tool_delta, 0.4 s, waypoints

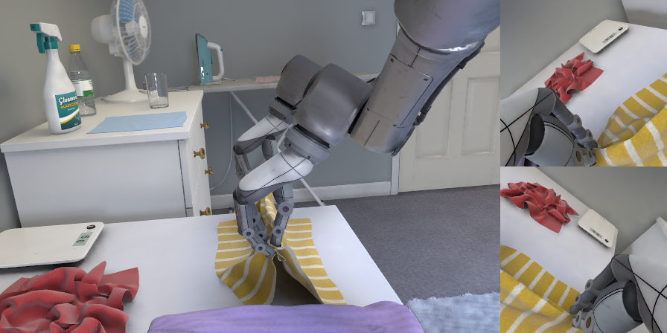R 1 295 821, 5 100 -1, -100 5 -4, 0, tips 18 45 133, 26 56 136, 9 57 136, -11 52 132. L 10 296 580, 5 100 0, 100 -5 4, 0, tips 17 -41 135, 25 -54 136, 7 -54 137, -11 -52 132. Base. Camera 581, -2 29 96, 100 6 0

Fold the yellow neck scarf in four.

R501493512499500500500t505537479i493475487m496487492r500501500 L498508514500500500500t506457476i493525487m498515492r500501500
